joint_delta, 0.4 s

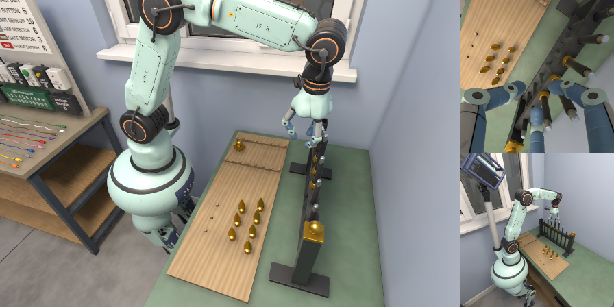R joints 1 15 85 5 76 -4, 488 10 358, -3 8 -100, 100 3 -3, 35, tips 0 -26 146, 23 12 147, -22 13 146. Torso joints 304. Base. Camera 488 -555 787, -27 70 -67, 95 32 -5

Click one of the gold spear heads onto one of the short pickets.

R503486714481307504499t500500500i500500500m500500500 B500500500
